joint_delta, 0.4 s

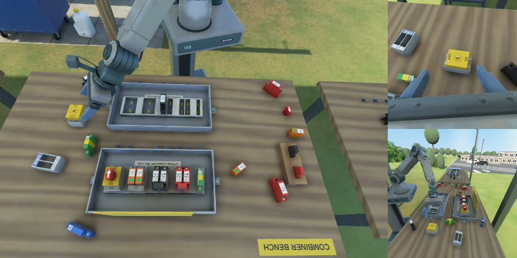R joints 12 44 -41 103 141 -15 92, 437 -496 92, -3 -71 -70, -100 5 -1, 88. Torso joints 503. Base. Camera 862 -293 606, -42 18 -89, 31 95 5

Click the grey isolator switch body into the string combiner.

R582532592390517322574500 B500500500
